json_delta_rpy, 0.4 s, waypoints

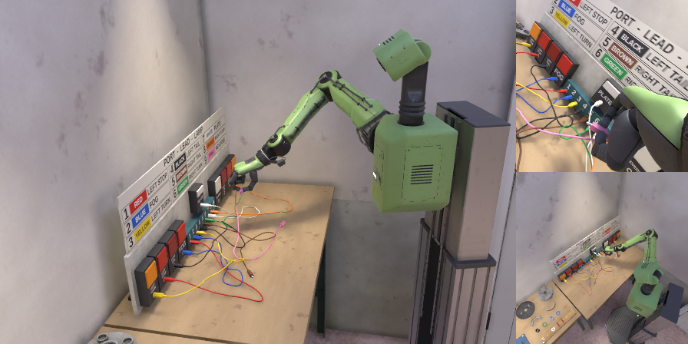R 515 -377 162, 27 0 -96, 95 15 26, 1, tips 19 35 106, 18 56 109, 7 45 63, -10 43 56. Base. Camera 500 1162 877, -3 -92 -39, -100 5 -4

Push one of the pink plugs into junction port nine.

{"arm": {"position": {"x": -10.2, "y": -29.9, "z": 4.2}, "rotation": {"roll": 5.2, "pitch": -6.5, "yaw": -22.1}, "grip": 0.00, "thumb": {"thumb_x": 1.0, "thumb_y": 19.0, "thumb_z": -13.0}, "index": {"index_x": 4.1, "index_y": -17.9, "index_z": -13.0}, "middle": {"middle_x": 0.0, "middle_y": 0.0, "middle_z": -1.0}, "ring": {"ring_x": 0.0, "ring_y": 0.0, "ring_z": -0.1}}, "base": {"forward": -0.1, "left": 0.0, "turn_left": 0.0}}
